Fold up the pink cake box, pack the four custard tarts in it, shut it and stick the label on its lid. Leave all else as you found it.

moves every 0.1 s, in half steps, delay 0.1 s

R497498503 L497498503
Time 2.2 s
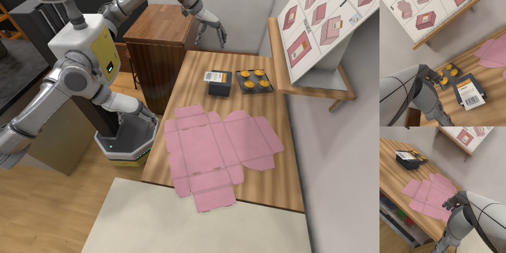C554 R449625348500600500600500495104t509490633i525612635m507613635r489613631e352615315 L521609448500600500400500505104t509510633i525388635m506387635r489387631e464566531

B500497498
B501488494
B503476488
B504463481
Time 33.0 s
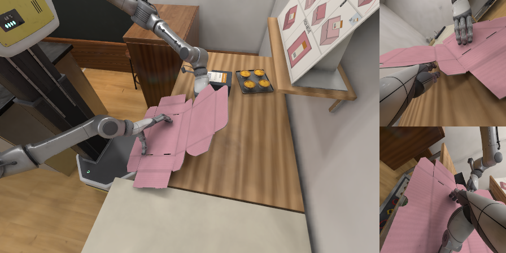C554 R461665353546586479555491583104t506461615i524646609m506644612r488643609e354608296 L512659396523595479512519597039t530395601i528346605m505335610r481344605e443589484

R504512497488504502500i503491507m502495503 L458464504508528509500
R502512498486504499500 L460470503519522515500i501499499
R502512498485506495500t500500499i503490507m502496502 L458478504528512519500
R502512498484506491500i504490507 L454486505530502521500
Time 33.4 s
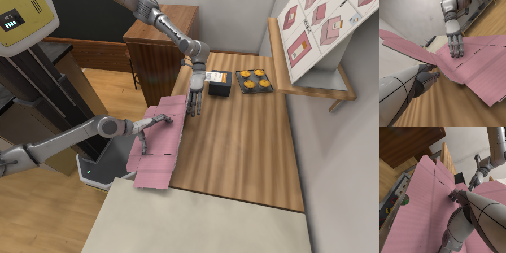C554 R461665353549584476555491583104t506460614i524645610m507641614r488643609e352609298 L503653397511598487526510596039t530395601i528345605m505335610r481344605e447584485

R501512496481504485500i503490508 L447492502532494518500e520476496
R501512496481504483500i503490508m499502499 L443500499533490512500
R502512498482504481500i503489508m498503498 L442510495531488504500i504498498
R501512496485504483500 L444518492526488499500i505498497
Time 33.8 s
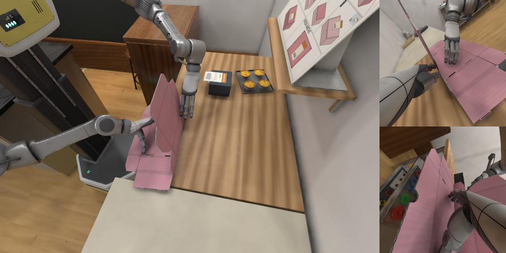C554 R461665353558576469555492583104t506460614i525643611m508641614r488643609e347613303 L494653398503600507520492598039t530396602i526346606m505335610r481344605e449580486

R499512496490502488500i502490507 L462514491516492499500i506498497
R499510496495502497500i502491506 L485506495506498499500i506498497
R501510494504502509500 L521492504491506498500i506499498
R501510494512502520500t500501500 L545482512481512497500i505499499
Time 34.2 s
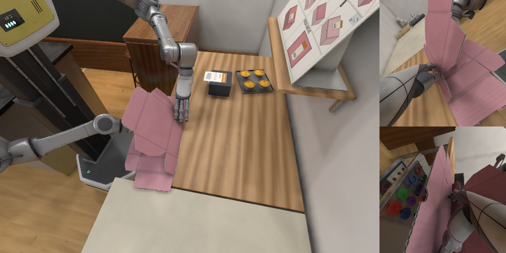C554 R462665353562570465555493583104t506460614i524642613m506642612r489643609e343616309 L489654398503599516514484598040t530396601i528344603m505335610r481344605e448582485

R501510496513502524500i504492505 L561486521473514495500
R499510494513502524500 L562498529466510492500
R499510494513502524500 L561510545465502488500i502501502
R497510496513502524500 L560518558471494485500i501501501
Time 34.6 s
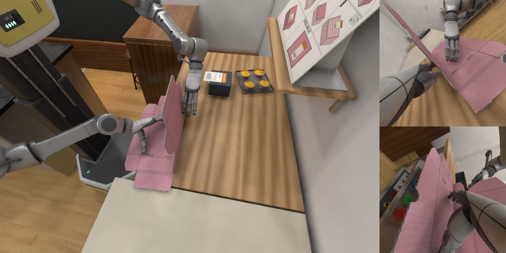C554 R461665353548583472556495583104t506460614i525641613m506643612r489643609e353610299 L503653403508599492521506598040t530396601i532343603m505335610r481344605e447581490

R497510494513502524500i504493504 L553524574477488486500i500502502
R497512496511500524500 L542524582482484489500i498500499
R497510496510500522500 L526518593489482494500i497501501
R495510497510500521500 L506508597494480499500
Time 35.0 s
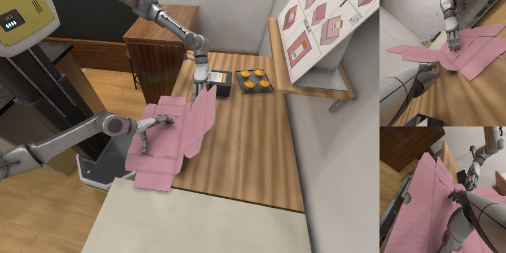C554 R461666353535592480557497582104t506460614i524641612m506643612r489643609e361604292 L512658419517596480512518598040t530396601i531345603m505335610r481344605e440585498

R495510497509500517500 L474486586497476507500e459486585
R495510497507500515500i504494505 L440462570499472514500i499500500
R495510497507500513500 L422450560499470518500
R495510497506500511500t500501501 L421448556499470518500
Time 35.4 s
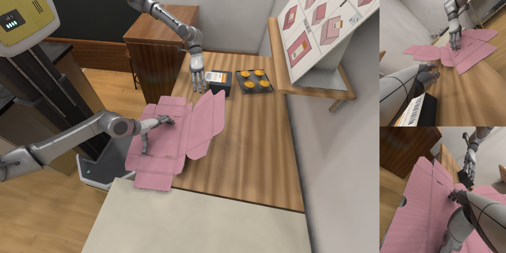C554 R461666353525596485557498582104t506460614i525641612m506643612r489643609e366599289 L503652435513597482491520598039t530396601i529345605m505335610r481344605e430580518

R495512497504500509500i504494504 L425450555501472518500
R493512497504500509500 L434456549501476516500
L459472528500484512500
Ri503495504 L483490509499494506500
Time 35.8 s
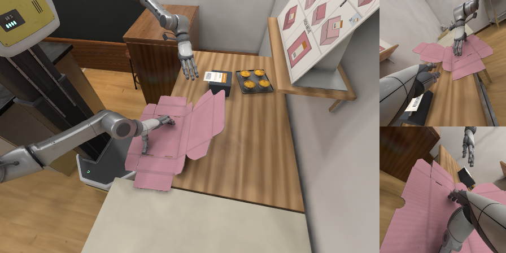C554 R461666353520597488558499582104t506460614i525641612m506643612r489643609e369597288 L490644445506598483473517595039t530396601i529345604m505335610r481344605e420572533

Ri503495503
hold
R495508497i503495503 L491500496
R498492498501496504500 L460504491500498500500
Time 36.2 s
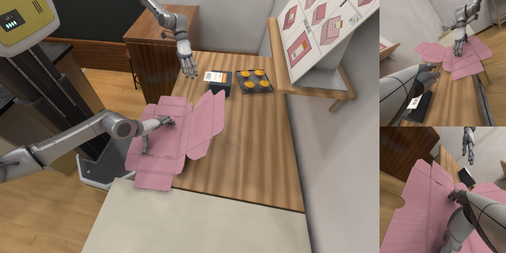C554 R461666353520597488558499582104t506460614i525642612m506643612r488643609e369597288 L489644445505598483472518594039t530396601i529345604m505335610r481344605e420572533

R502476500501492506500 L426512485500494498500
R516478501505484513500i502497503 L401516482498492498500
R529488501508478519500i499503499 L393518482498492498500
R537496501510474522500t500500499i497505497 L393518482498494498500
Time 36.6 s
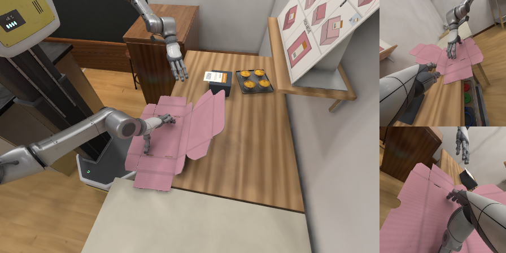C554 R463663354512599492549501587104t506461615i528638615m506643612r489643609e380588284 L472647442506598483468518593039t530396601i529345604m505335610r481344605e407577537

R537498501510476522500i497504497 L392520480498494498500
R529506501507482517500 L392520480498492500500
R517516503504488511500e552476527 L392520480498492500500
R504524501503494506500t500498499 L390518480498494498500
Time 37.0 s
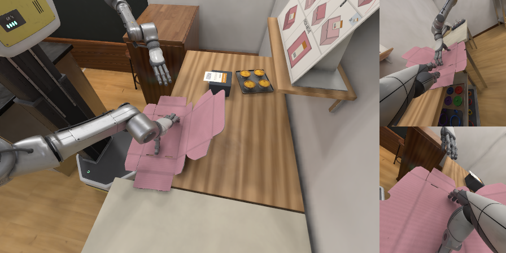C554 R469665354501600498537502593104t506462616i525642612m506643612r489643609e393579286 L453651439507598482463520591039t530396601i529345604m505335610r481344605e391585538

R502524500 L392518480498494498500e382544478
R495524497 L392520480498492498500e377542472
R495522497 L396522479498492500500e378532468
L399524474498492500500
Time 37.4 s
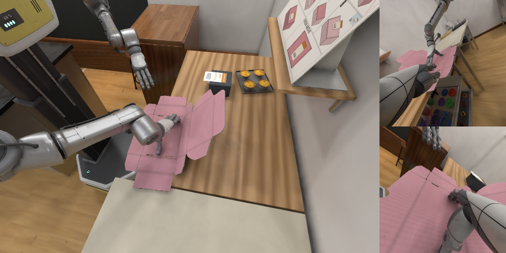C554 R470666355501600498536501593104t506460614i525643612m506644610r489643609e397578289 L428655434510598480458522588039t530396601i529345604m505335610r481344605e360595532

Rm500498503 L406528467500492500500
L427538447500490500500
Rm499498504 L451550426500488500500
L473556411498488500500
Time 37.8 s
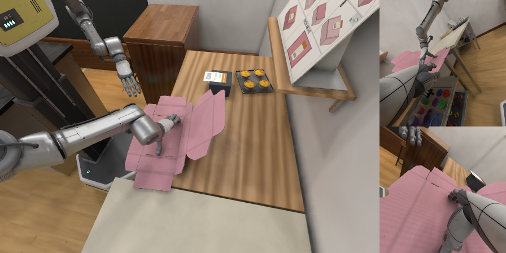C554 R470666355501600499536501593104t506460614i525643612m507644610r489643609e397578289 L413663424511597480452523585039t530396601i529345604m505335610r481344605e338603517

L481556408498488498500
Rm499497504 L485556409500488498500
L485556411500488500500
L486554413500490500500
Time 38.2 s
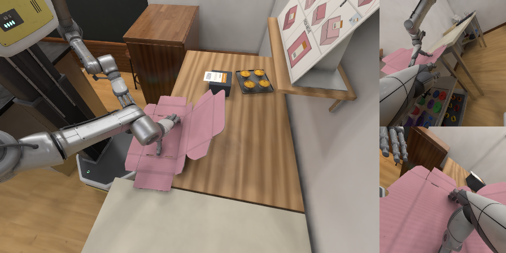C554 R470666355501600499536501593104t506460614i525643612m507644611r489643609e397578289 L409675405513597481445523580039t530396601i529345604m505335610r481344605e328611492

Rm499497505 L486548423498490498500
L491528453
hold
hold
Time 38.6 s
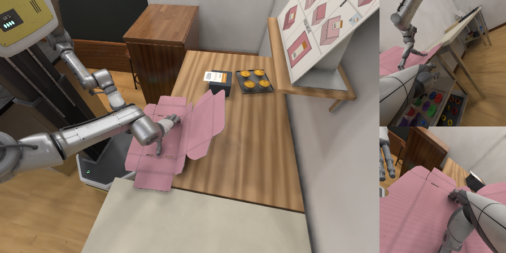C554 R470666355502600499536500593104t506460614i525642612m507644612r489643609e397578289 L407681394515597481441525577039t530396601i529345604m505335610r481344605e324613477

Rm498496504
Rt500501501
Rm498496504
L502502502
L505502503
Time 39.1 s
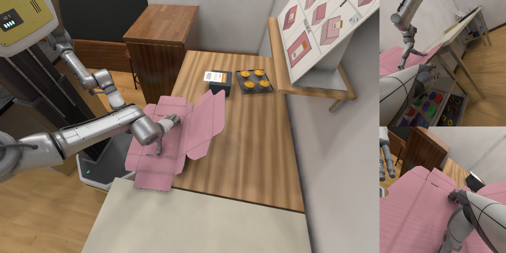C554 R470666355502600499536500593104t506460614i525642612m507644612r489643609e396578289 L407681395515597480441525577039t530396601i529345604m505335610r481344605e324613478

Rm498495504
hold
hold
L520504476500496500500
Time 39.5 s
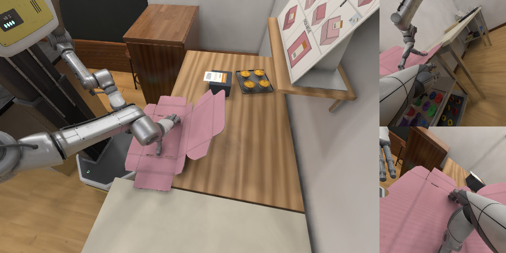C554 R470666355502600499536500593104t506460614i525642612m507643612r489643609e396578289 L408681395515597480441525577039t530396601i529345604m505335610r481344605e324613478

L536506453500492500500
L541492446500490500500
Rm498495504 L534476455500492500500e513508449
L525460471498494498500e507504474
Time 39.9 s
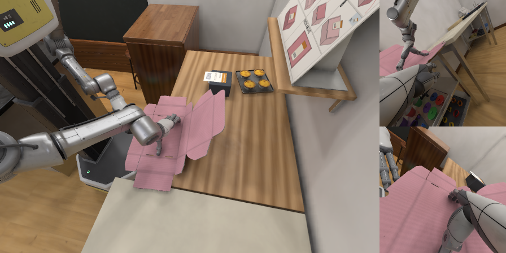C554 R470666355502600499536500593104t506460614i525642612m507644612r489643609e397578289 L415680385516597481437525574039t530396601i529345604m505335610r481344606e327615465

L517448484497496496500e503502493
Rm498494505 L521440492e517508513
L529438494502498502500r499498497e542516527
L537442493507496507500e563524521
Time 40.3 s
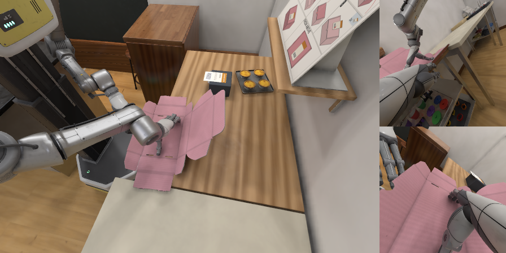C554 R470666355502600499536500593104t506460614i525642612m506644612r489643609e397578289 L418670383516597482435524572039t530396601i529345604m505335610r481349611e331617467

L543446490512492512500r500495495e576526502
L544452486517488517500r498492492e581526479
Rm499493505 L542460484520484521500m499499499e586522461
L539468482523484522500r496491489e591520452
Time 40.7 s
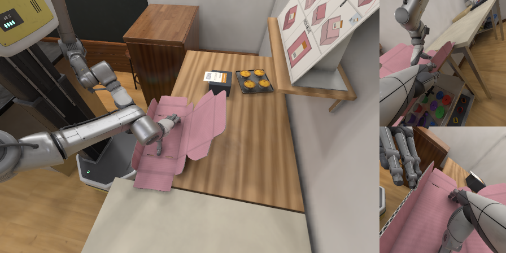C554 R470666355502600499536500593104t506460614i525642612m505644612r489643609e397578289 L426661381506600494428508569039t530396601i529345604m506335611r484351613e346622464

L537476483523486524500r496490488e596516449
Rm501493506 L535482483523486526500m499499499r495490488e598510447
L532490486521486525500m499499499r494490487e591502452
Rt500502502i500500499m502493506 L522496490514490518500r497495494e559500468
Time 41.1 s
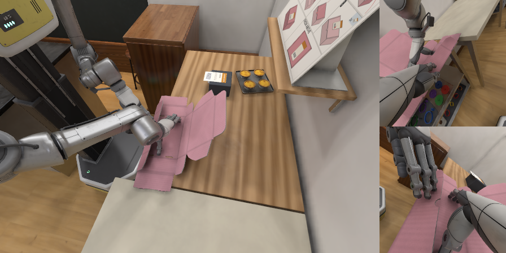C554 R470666355502600499536500593104t506460614i525642612m505644612r489643609e397578289 L431657378489599509422486561038t530396601i529345604m507336612r479340600e364624454

L510504498505496507500m496497497r501502503e527500491
Ri501500500 L492510510497506496500m494495495r502505507e507504537
Ri500500501m503492505 L475512521490514488500m494495494r502505506e499504582
L460514528485518483500m494496496e494500611
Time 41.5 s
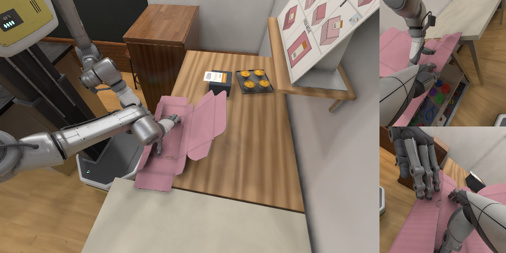C554 R471666355501600499536500593104t506460614i525643612m505644612r489643609e397578289 L430657379494600506424491564040t530395601i529345604m504334610r480342603e366625462

L447518532483518483500m499499498e488492618
Rm502492506 L435524545483510487500m502501501r500501502e455484606
R491518498 L435524555488498490500r500502502
R489492498 L452506556491484494500r500500501
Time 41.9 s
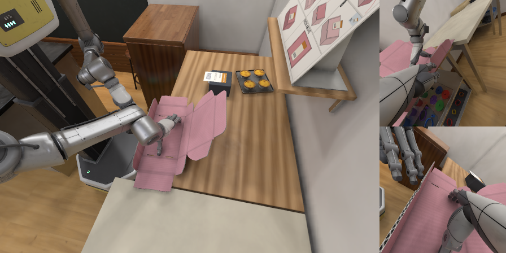C554 R471666355501600499536500593104t506460614i525642612m506643612r489643609e396578288 L419661387506600495428507569040t530395601i529345604m504334609r481344606e357622483

R487462498497502505500m503491506 L472486554495472495500
R484448499497514505500 L487474551497464496500
R478448502495526505500t500499499m499503497 L489472551499464496500r500499499
R470462504495532505500m498507495 L489470549499464496500r500498498e445482498
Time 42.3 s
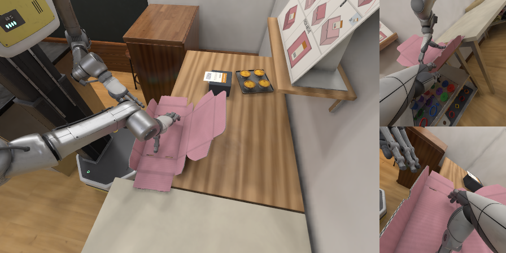C554 R468659354498600497542503591104t506462616i525642612m509635618r489643609e395576285 L416657396509599493416511553040t530395601i529345604m504334610r481343606e343619485

R471470506495534505500m498507495 L490472547499466496500e467486508
R472476505495536507500 L496482531499478496500e485492509
R474478505495536507500
R474478503495534505500
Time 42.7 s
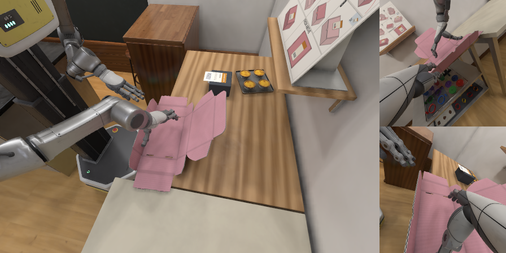C554 R462652355492600495565509575104t506461615i525642612m506643612r489643609e386580281 L415652404513599495408514536040t530395601i529345604m504334610r481343605e334616486

R472478501495534505500
R472476501493534505500
R472476503493534505500
R472476505493534505500
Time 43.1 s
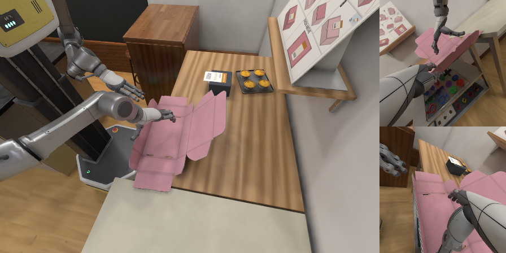C554 R456647355487599493581514556104t506461615i525642612m506643612r489643609e381584282 L415653404513599495408514536040t530395601i529345604m504334610r481343605e334616486

R472476503495534505500
R474476503495534505500e493512507
R476478502495532507500
R484486503497520505500
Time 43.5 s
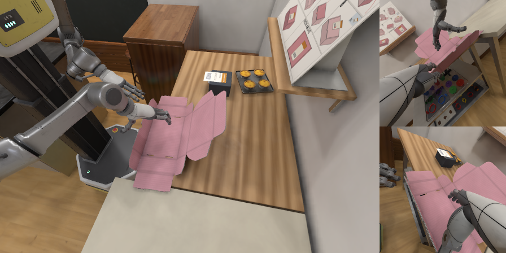C554 R451642355482598494592519534104t506461615i525642612m506643612r489643609e378587283 L415653404513599495408514536040t530395601i529345604m504334610r481343605e334616486

R493494503
R498498502498500500500
hold
R498500500
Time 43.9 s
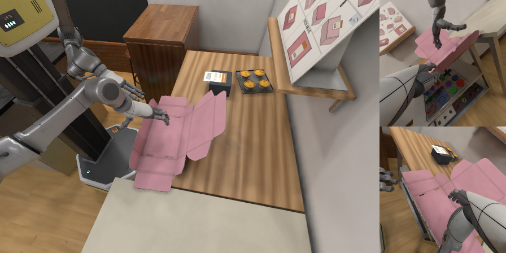C554 R450642355481598494593520531104t506461615i525642612m506643612r489643609e378588283 L415653404513599495408514536040t530395601i529345604m504334610r481343605e334616486

hold
hold
R498500502 L496498501
hold
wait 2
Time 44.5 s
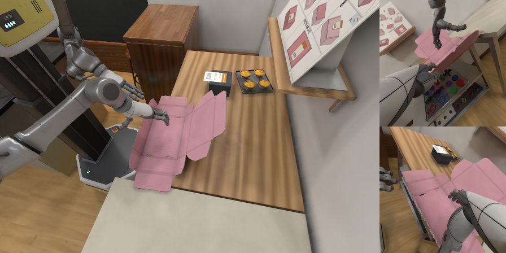C554 R450642355481598493593521531104t506461615i525642612m506643612r489643609e378588283 L415653404513599495408514536040t530395601i529345604m504334610r481343605e334616486

Ri500499501
Rt500505505i500493508m500496504r500498501
Rt501515512i500484515m500487513r500493507
Rt502524516i500478518m500477519r500485514
Rt502522512i500478514m500476517r500476519
Rt502515506m500485509r500481513
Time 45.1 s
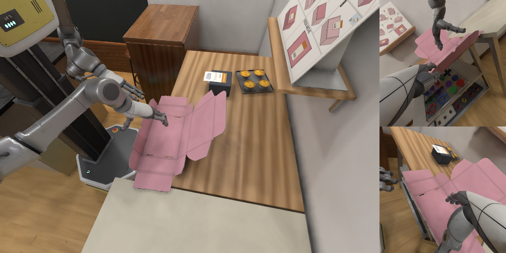C554 R450642355481598493593521531104t507480629i525625629m506625628r489633619e378588283 L415653404513599495408514536040t530395601i529345604m504334610r481343605e334616486

Ri500492503m500491504r500490507
Rt500502501i500497501r500493503
Rm500498501r500495502
Lt499502503i500502503m500501501r499498497
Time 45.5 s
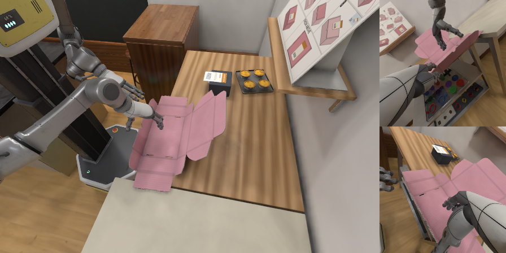C554 R450642355481598493593521531104t509489633i525613635m506613635r489616630e378588283 L415653404513599495408514536040t530395601i529345604m504334610r481343605e334616486

Lt495522520i499509511m501508508r500500499
Lt487558534i498525522m501521517r502508508
Lt482592529i497534524m502537521r505525519
Lt484590512i497531518m502535515r506531520
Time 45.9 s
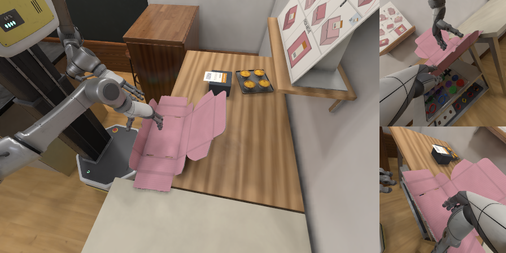C554 R450642355481598493593521531104t509490633i525612635m506613635r489614631e378588283 L415653404513599495408514536053t525419621i528356617m505344619r482347610e334616486

Lm501526509r505532514
Lm500516503
Lt499510497r501509502
Li500499500
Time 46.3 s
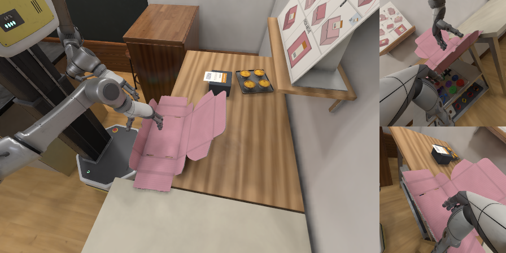C554 R450642355481598493593521531104t509490633i525612635m506613635r489613631e378588283 L414653404513599495408514536104t509507634i525389635m507385636r488385631e334616486

R499504504500504500500 L512504500500498502500
R499514506500510500500 L538514497501498504500t500501500
R501528508500516500500 L558516493501494506500e563526478
R508542511500522500500 L564504492504490509500e583528476
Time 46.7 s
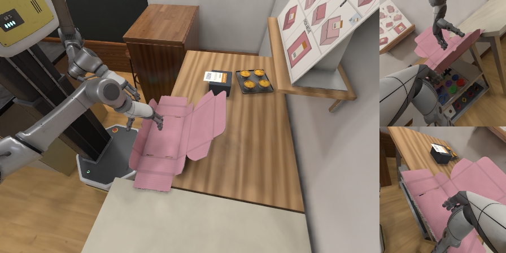C554 R450644356480598494594521527104t509490633i525612635m506613635r489613631e377591286 L419655403511599496407512535104t509511633i525388635m506387635r488386631e341619484

R510548512500522500500 L551494492504490509500e579524479
R510548508500516500500 L531490494503492507500e559514487
R505540503 L512494498e534508496
R502532500500498498500 L500496500500498502500e516502499
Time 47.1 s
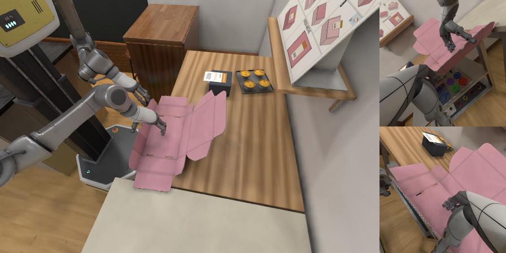C554 R452654357479598497597521514104t509490633i525612635m506613635r489613631e376597291 L429654402505600498405506529104t509510633i525388635m506387635r488386631e353622481

R499528496500492498500
R501522494500486498500 L498498502
R498522490498482502500 L505498505
R499520486499476504500m501503501 L516498507500500502500
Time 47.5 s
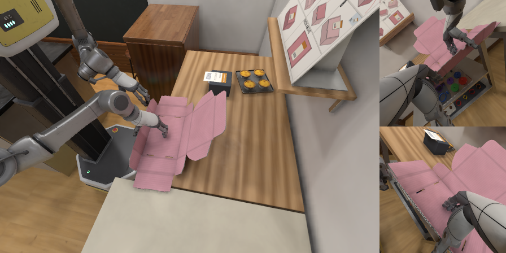C554 R453657357482598496596518521104t509488633i525612635m506610634r489613631e376596290 L428654402505600498404505529104t509510633i525388635m506387635r488386631e354622481

R499518484499474506500t500502501m501504502 L520498510501500504500
R497518484500472508500m501505502 L523498512501500506500
R497518484500472508500m501507502 L521496512501500506500
R497518482500472508500 L521494512503500504500
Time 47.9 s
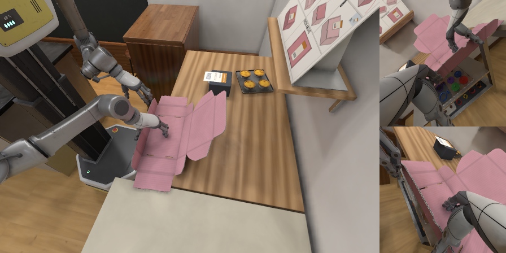C554 R454658355485599493592517536104t509489633i525612635m506609634r489613631e377592287 L432654404503600499404503529104t509510633i525388635m506387635r488386631e357622481

R495518485498478509500t500501500m501509502 L516496511502500502500
L509498504500500502500
Rm500509502 L502498502
Rm500510501
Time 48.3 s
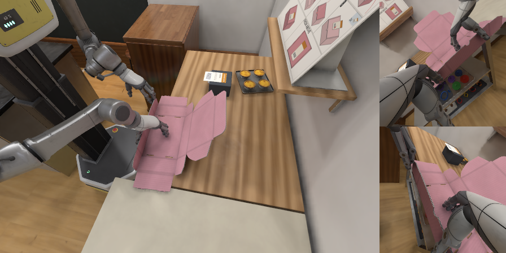C554 R454657352487599491586516549104t509491633i525612635m507610635r489613631e378589284 L435653405500600500404500529104t509510633i525388635m506387635r488386631e360623481

Rm500511501
hold
Rm500512500
Rm499512500 L504500501
Rm499513500
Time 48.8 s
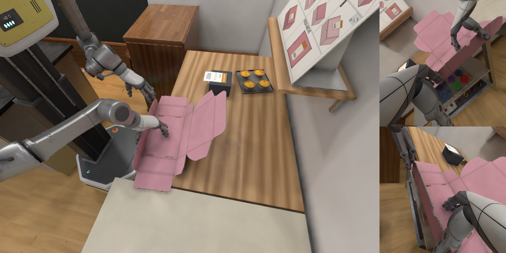C554 R454657352487599491586515549104t509491633i525612635m507610636r489613631e377589284 L435653405500600500404500529104t509510633i525388635m506387635r488386631e360623481

hold
Rm499514499
hold
L504502501
Rt500501499m499515498 L527502501500504500500
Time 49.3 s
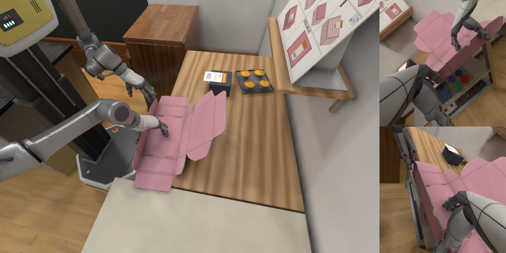C554 R454657352487599491586515549104t509491633i525612635m507611636r489613631e377589283 L435653405500600500404500529104t509510633i525388635m506387635r488386631e360623481

Rt500501500 L549500499500506500500
Rt500499500m499515498 L563498488500510500500
L563500476500512500500
R498520498t500499500m499516498 L554500461500516500500
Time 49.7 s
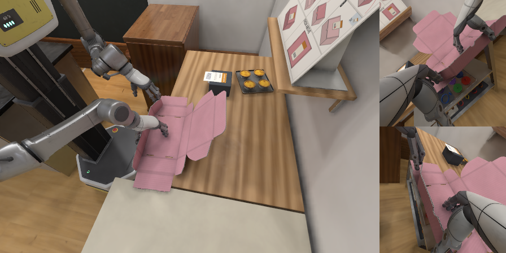C554 R454657352487599491586516549104t509491633i525612635m507611635r489613631e377589283 L443653404500600500406500533104t509510633i525388635m506388635r488386631e367623480

L537500448500516500500e561500476
L515498440500516500500e555498477
Rm499517498 L496498438498514500500i501498499e555496488
L475500446498516500500e536496497
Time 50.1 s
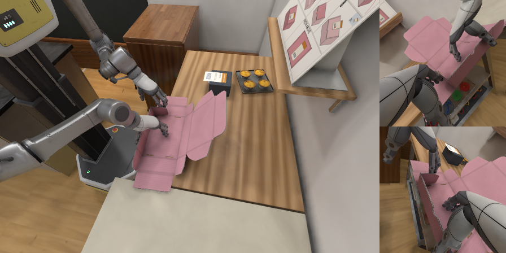C554 R454657352487599491586516549104t509490633i525612635m507611635r489613631e377588283 L450653393500600501410500544104t509510633i524389635m506387635r488386631e383623475

Rm499518498 L464494460500518500500
L477466484500506500500
L503440506498490500500
Rm499519497 L539442525498480498500
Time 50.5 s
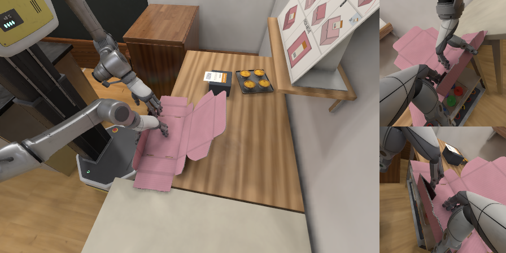C554 R454657352487599491586516549104t509490633i525612635m507611635r489613631e377589283 L446648386500600500413500550104t509510633i525387634m506387635r488386631e385623473

L568464538500476498500
L586484545499476496500i500501501
L592498546499476496500e536492505
Rm499519497 L596504545499476494500
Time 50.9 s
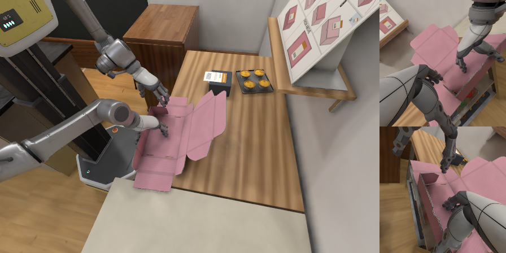C554 R454657352487599491586516549104t509490633i525612635m507612635r489613631e377588283 L459642394502600499406502535104t509511633i525387635m506387635r488386631e391622472

L597506539499476496500
Rt500501500 L595508527500478498500
L592514513500482498500
Rm499519497 L583524499500484500500e554484482
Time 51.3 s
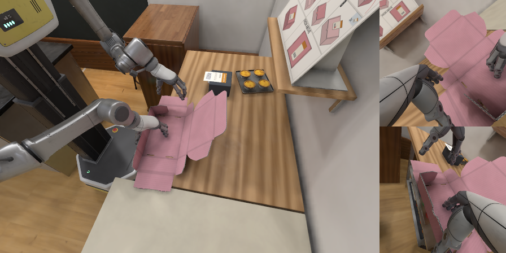C554 R454657352487599491586516549104t509490633i525612635m507613635r489613631e377588283 L479643400504600499402504520104t509511633i525388635m506387635r488386631e400620469

Rt500502500 L570536491500488502500e562478494
Rt501503500 L541554488501492504500e540486498
Rm498518497 L508562490501498504500e507498497
L476540501501502508500
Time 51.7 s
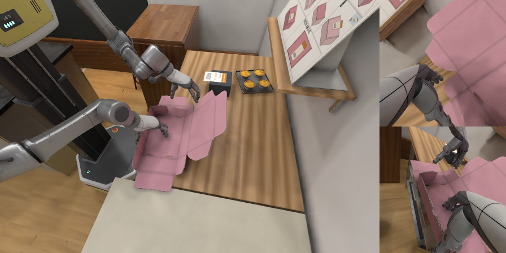C554 R454657352487599491586515549104t509493633i525612635m507614635r489613631e377589283 L491652399501600500401501512104t509511633i525388635m506387635r488386631e408617468

L457506510500506512500
L447478512501512518500
L446464504504518522500i500506502
Rm499516498 L452456485507518527500
